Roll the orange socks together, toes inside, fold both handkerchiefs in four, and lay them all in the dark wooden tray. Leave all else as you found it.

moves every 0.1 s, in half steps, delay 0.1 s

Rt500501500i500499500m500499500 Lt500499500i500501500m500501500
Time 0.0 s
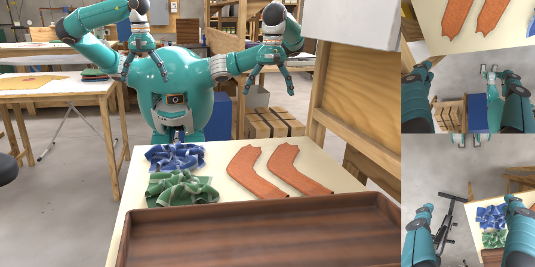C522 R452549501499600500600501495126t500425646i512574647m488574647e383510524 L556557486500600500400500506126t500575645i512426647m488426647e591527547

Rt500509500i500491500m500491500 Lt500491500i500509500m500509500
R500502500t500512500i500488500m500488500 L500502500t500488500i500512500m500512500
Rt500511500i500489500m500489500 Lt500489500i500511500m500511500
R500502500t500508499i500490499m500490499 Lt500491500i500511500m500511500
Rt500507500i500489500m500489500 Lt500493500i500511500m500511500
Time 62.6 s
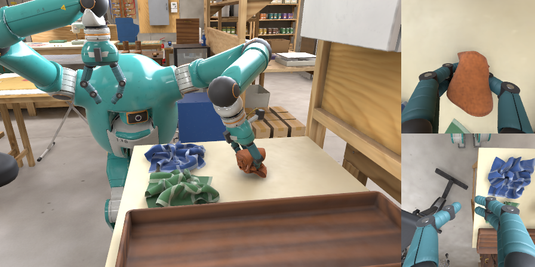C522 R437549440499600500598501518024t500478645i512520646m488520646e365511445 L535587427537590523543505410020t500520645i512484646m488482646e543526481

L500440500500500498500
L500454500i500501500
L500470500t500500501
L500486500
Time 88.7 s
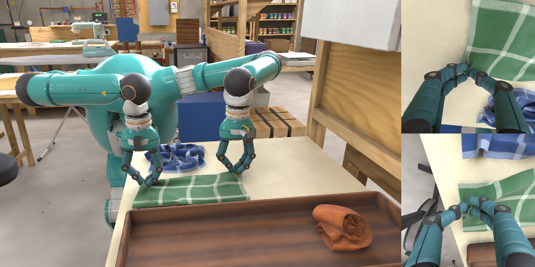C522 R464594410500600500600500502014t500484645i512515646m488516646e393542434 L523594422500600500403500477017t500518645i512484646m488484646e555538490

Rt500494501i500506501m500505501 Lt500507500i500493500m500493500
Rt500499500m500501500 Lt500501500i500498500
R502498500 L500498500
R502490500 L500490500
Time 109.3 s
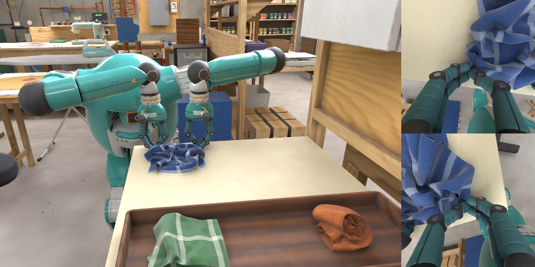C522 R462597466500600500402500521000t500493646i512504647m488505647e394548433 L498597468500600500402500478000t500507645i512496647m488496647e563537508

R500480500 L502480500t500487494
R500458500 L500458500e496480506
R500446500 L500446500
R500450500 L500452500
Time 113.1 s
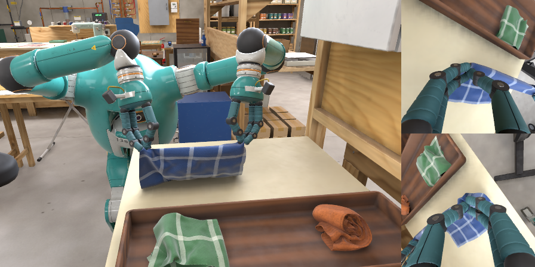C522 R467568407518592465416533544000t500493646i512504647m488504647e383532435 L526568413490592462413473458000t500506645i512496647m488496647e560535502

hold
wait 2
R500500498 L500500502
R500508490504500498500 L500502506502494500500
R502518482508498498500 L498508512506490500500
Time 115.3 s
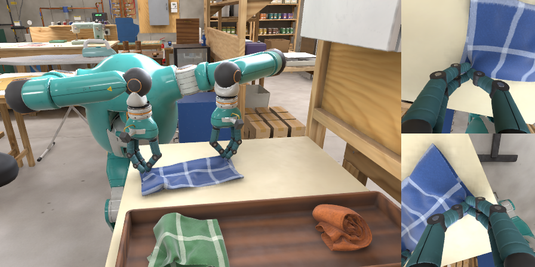C522 R462595427500600500406500533000t500493646i512503647m488504647e387546432 L518594444500600500406500465000t500506645i512496646m488497647e562538505

Rt500517491i500487493m500487493 Lt500485491i500511493m500512493
Rt500505496i500499497m500498497 Lt500498496i500499497m500500497
Rt500491499i500512499m500512499 Lt500513500i500486500m500486500
Rt500485500i500517500m500516500 Lt500518501i500481500m500481500
Rt500483501i500518501m500518501 Lt500519502i500481501m500481501
Rt500490501i500511501m500510501 Lt500510501i500489501m500489501
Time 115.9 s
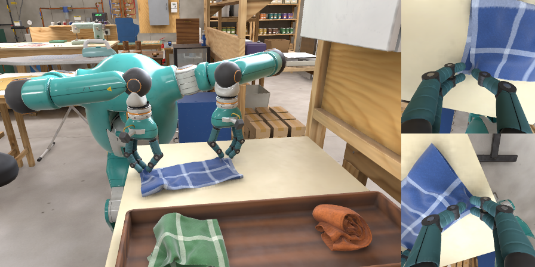C522 R461594427500600500406500534023t500479645i512519646m488519647e387546432 L518594444500600500406500465027t500523645i512479646m488480646e562538505

Rt500497500i500504500m500504500 Lt500503500m500495500
Li500499500m500499500
R500496500i500499500 L500498500
R500488500 L500490500
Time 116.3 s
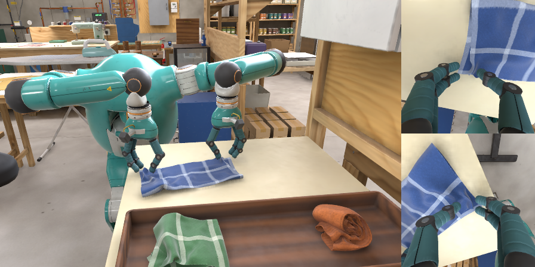C522 R461594427500600500406500534025t500478645i512521646m488521647e387545432 L518594444500600500406500465031t500524645i512477646m488477647e562538505

R500476502 L498478498
R496464504 L494468496
R484456510 L484466488500502500500e488484482
R466454519 L466472473500504500500
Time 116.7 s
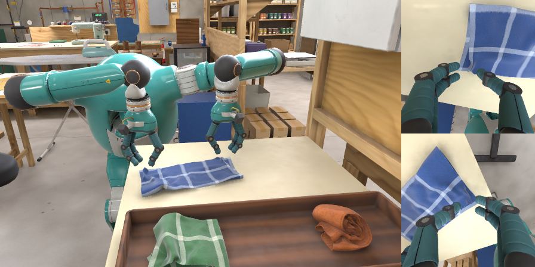C522 R459586429500600500406500534025t500478645i512520647m488521647e386542433 L516587442500600499406500466031t500524645i512477646m488477647e561536503

R447452529 L451482459500506500500
R435452537e442472501 L439490451502508500500
R429452543e436468505 L433494447500508500500
R427454545502500500500e436474507 L431494445500508500500
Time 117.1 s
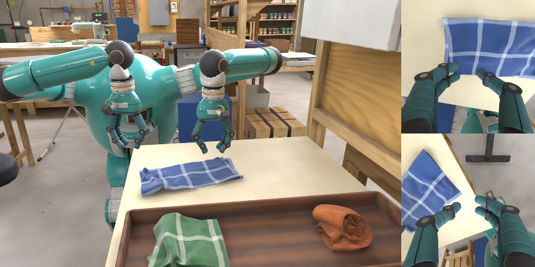C522 R447577436500600499406500534025t500478645i512520647m488521647e373536433 L504585433500600500404500471031t500524645i512477646m488477647e553534489

R429454543e438474511 L439494451500506500500
R431454541 L451496461498506500500
R443462535 L470498475
R460472525 L486498488
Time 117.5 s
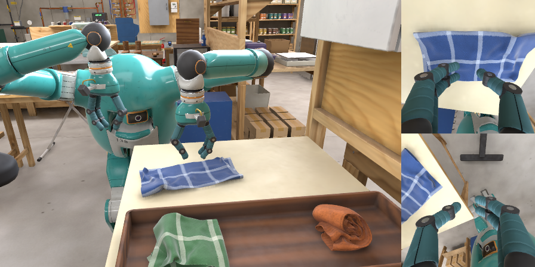C522 R432567444500600500406501534025t500478645i512520647m488521647e361531436 L493584424500600500403500475031t500524645i512477646m488477647e545534478

R478484514 L496500496
R492494506
hold
hold
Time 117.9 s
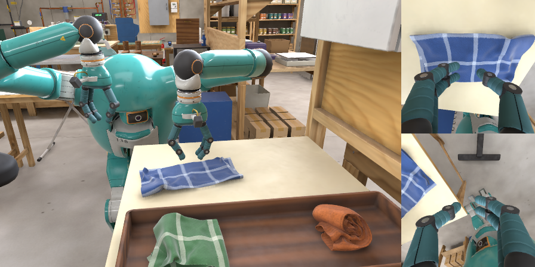C522 R429565446500600500406500534025t500478645i512520647m488521647e358530437 L493584424500600500403500475031t500524645i512477646m488477647e544534478

L498512500t500505500i500495500m500495500
L492524498t500506500i500494500m500494500
L488538496
L486546496500498500500e494510490
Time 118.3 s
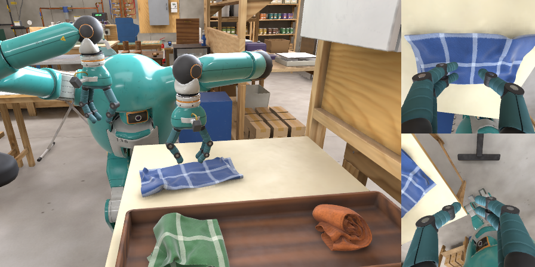C522 R429565446500600500406500534025t500478645i512520647m488521647e358530436 L491589423500600500403500475040t500529645i512472646m488472647e544536477

L490544498
L494536500
L498526500
L500514500
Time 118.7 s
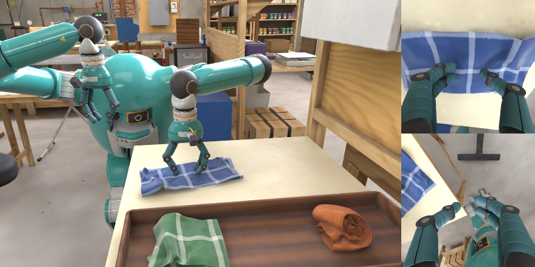C522 R429565446500600500406500534025t500478645i512520647m488521647e358530436 L490597423500600500403500474042t500530645i512471646m488471647e543539476

L500506500
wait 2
L500506500
L500508500
hold
Li500501501
Lt500500501
Lm500500501
Lt500496500i500504500m500503500
Lt500495500i500505500m500505500
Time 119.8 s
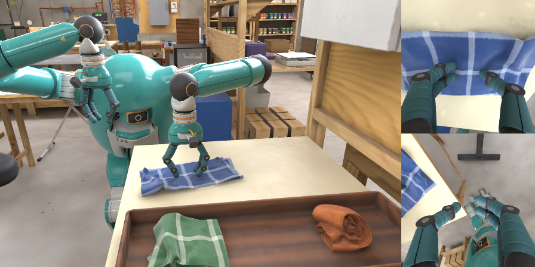C522 R429565446500600500406500534025t500478645i512520647m488521647e358530436 L490597423500600499403500474040t500529646i512472647m488472647e543539475

Lt500494500i500505500
Lt500495500i500505500m500505500
Lt500495500i500505500m500505500
Lt500495500i500505500
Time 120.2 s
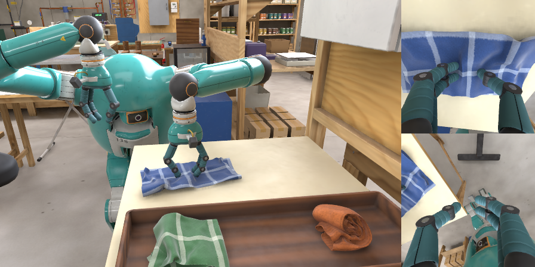C522 R429565446500600500406500534025t500478645i512520647m488521647e358530436 L490597423500600499403500474031t500524646i512476646m488476646e543539476

Lt500495500i500505500m500504500
Lt500495500i500505500m500504500
Lt500495500i500505500m500504500
Lt500495500i500505500m500504500
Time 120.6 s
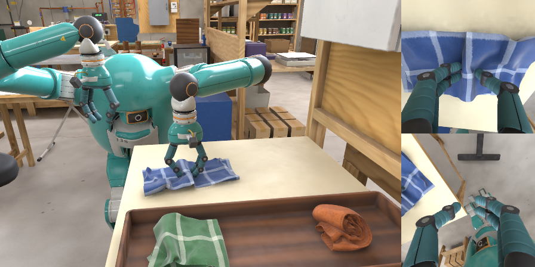C522 R429565446500600500406500534025t500478645i512520647m488521647e358530436 L490597423500600499403499474021t500519645i512481646m488481646e543539476

Lt500495500i500504500m500504500
Lt500496500i500504500m500504500
Lt500496500i500504500m500504500
Lt500496500i500504500m500504500
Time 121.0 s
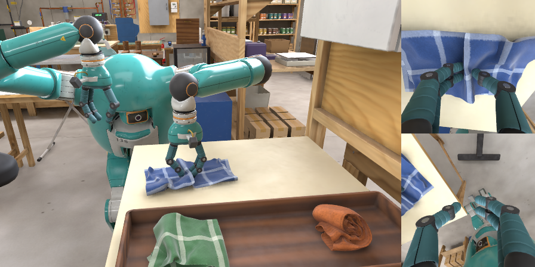C522 R429565446500600500406500534025t500478645i512520647m488521647e358530436 L490597423500600499403499474012t500514645i512486646m488485646e544539476

Lt500496500i500504500m500504500
Lt500496500i500504500m500504500
Lt500496500i500504500m500504500
Lt500496500i500504500m500504500
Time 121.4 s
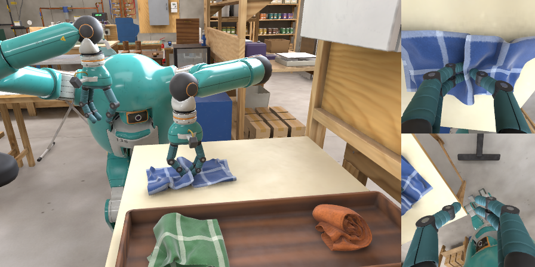C522 R429565446500600500406500534025t500478645i512520647m488521647e358530436 L490597423500600499403499474004t500510645i512489646m488489646e544539476

Lt500496500i500505500m500504500
Lt500496500m500504500
Lt500501500i500505500m500504500
Li500505500m500505500
Li500506500m500505500
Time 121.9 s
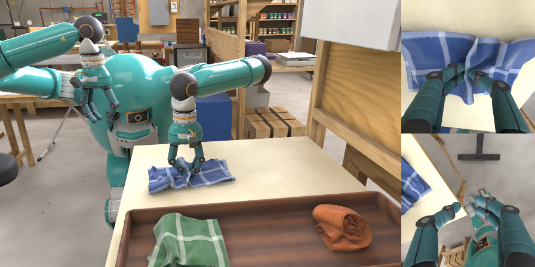C522 R429565446500600500406500534025t500478645i512520647m488521647e358530436 L490597423500600499403500474000t500509646i512492647m488492647e544539476

L500510500i500501500m500505500
Lm500506500
Li500502499m500502499
Lt500494498i500506498m500504498
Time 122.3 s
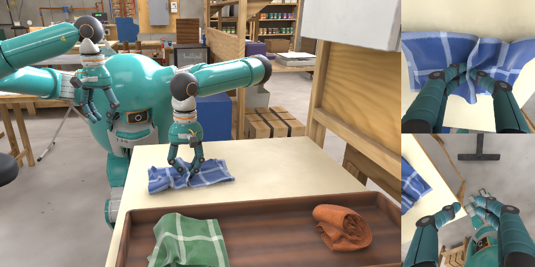C522 R429565446500600500406500534025t500478645i512520647m488521647e358530436 L490597423500600499403500474000t500511646i512494647m488495647e543539476

Lt500489495i500510496m500507496
L500508502t500487494i500511495m500509495
L504498502498498508500
L506482502496496520500m500509496
